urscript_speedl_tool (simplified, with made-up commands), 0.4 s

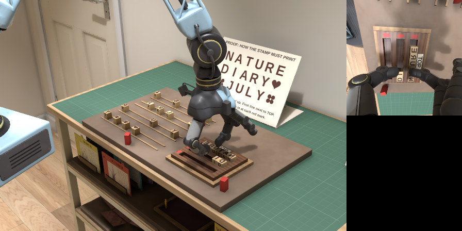R 70 630 1036, 5 100 4, 76 -6 65, 22, tips 0 -25 158, 30 121 160, 0 21 160, -30 118 162. Camera 695, -2 46 89, 100 5 0

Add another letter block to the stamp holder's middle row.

speedl(in_tool([0.224, 0.081, -0.003, 0.00, 0.00, 0.00]), a=5)
rq_move(208)
set_thumb([0.000, 0.003, 0.000])
set_index([0.000, 0.004, -0.003])
set_middle([0.000, 0.000, 0.000])
set_ring([0.000, 0.005, -0.005])
